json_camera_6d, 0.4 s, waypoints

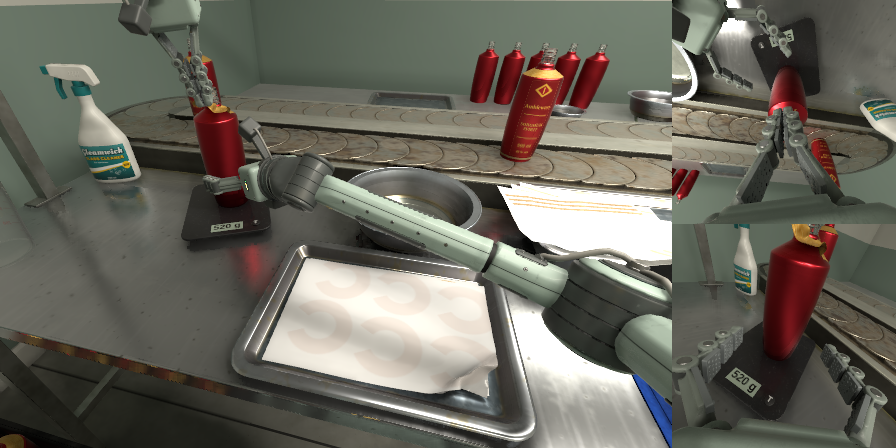R -182 -97 611, -59 -18 78, 78 -36 51, 110. L -223 -216 536, 5 59 81, -98 17 -7, 0. Camera 387, 0 -82 -58
{"right": {"position": [-0.182, -0.097, 0.611], "rotation": [-0.189, -0.916, -0.354, 0.782, -0.358, 0.509], "gripper": 0.110}, "left": {"position": [-0.223, -0.216, 0.536], "rotation": [0.175, 0.791, -0.586, -0.983, 0.169, -0.066], "gripper": 0.000}}

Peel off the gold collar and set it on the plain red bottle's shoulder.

{"right": {"position": [-0.216, -0.111, 0.656], "rotation": [-0.190, -0.917, -0.352, 0.781, -0.358, 0.511], "gripper": 0.090}, "left": {"position": [-0.223, -0.216, 0.536], "rotation": [0.175, 0.791, -0.586, -0.983, 0.170, -0.065], "gripper": 0.000}}
